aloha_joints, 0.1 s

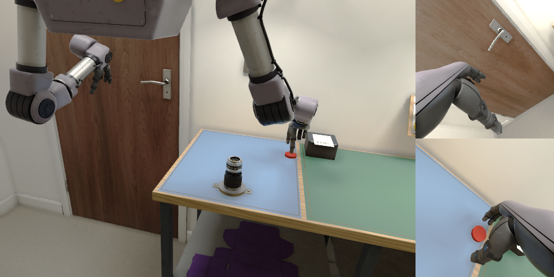R joints 11 22 70 30 -47 -14, 524 -444 62, -1 0 -100, 100 5 -1, 76, tips 15 1 124, 25 92 126, 5 92 126, -11 40 66, -27 38 60. L joints -13 8 128 -11 -68 2, 419 353 252, 17 30 -94, -98 -2 -18, 96, tips 15 12 123, 26 -105 124, 5 -106 125, -16 -106 122, -40 -102 103. Torso joints 699. Base. Camera -603 -353 544, 89 21 -40, 25 -97 5
[-0.228, 0.139, 2.226, -0.200, -1.185, 0.028, 1.00, 0.015, 0.012, 0.123, 0.026, -0.105, 0.124, 0.005, -0.106, 0.125, -0.016, -0.106, 0.122, -0.040, -0.102, 0.103, 0.195, 0.383, 1.222, 0.519, -0.815, -0.239, 0.79, 0.015, 0.001, 0.124, 0.025, 0.092, 0.126, 0.005, 0.092, 0.126, -0.011, 0.040, 0.066, -0.027, 0.038, 0.060, 0.699, 0.000, 0.000, 0.000]

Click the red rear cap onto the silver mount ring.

[-0.230, 0.141, 2.227, -0.198, -1.186, 0.030, 1.00, 0.015, 0.012, 0.123, 0.026, -0.105, 0.124, 0.005, -0.106, 0.125, -0.016, -0.106, 0.122, -0.040, -0.102, 0.103, 0.322, 0.383, 1.027, 0.662, -0.791, -0.504, 0.78, 0.015, 0.002, 0.125, 0.025, 0.092, 0.126, 0.005, 0.092, 0.126, -0.011, 0.040, 0.066, -0.027, 0.038, 0.060, 0.699, 0.000, 0.000, 0.000]
